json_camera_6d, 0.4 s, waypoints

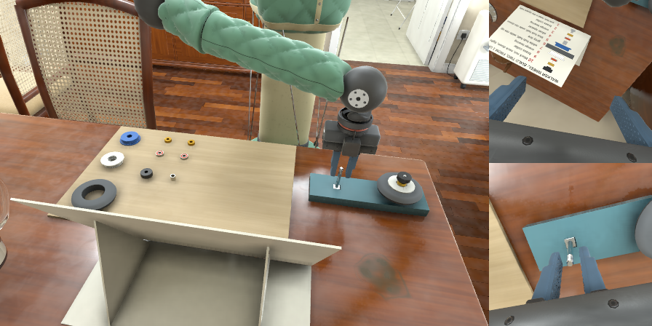R 225 18 771, -1 77 64, 98 12 -13, 24. L 234 -244 402, -36 86 36, 93 34 13, 110. Camera 578, 1 -77 -64
{"right": {"position": [0.225, 0.018, 0.771], "rotation": [0.175, -0.628, 0.759, 0.985, 0.122, -0.126], "gripper": 0.024}, "left": {"position": [0.234, -0.244, 0.402], "rotation": [0.011, -0.381, 0.925, 0.933, 0.337, 0.128], "gripper": 0.110}}

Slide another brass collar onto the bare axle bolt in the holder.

{"right": {"position": [0.196, -0.017, 0.761], "rotation": [0.176, -0.629, 0.757, 0.984, 0.119, -0.129], "gripper": 0.035}, "left": {"position": [0.234, -0.244, 0.402], "rotation": [0.011, -0.385, 0.923, 0.934, 0.334, 0.128], "gripper": 0.110}}
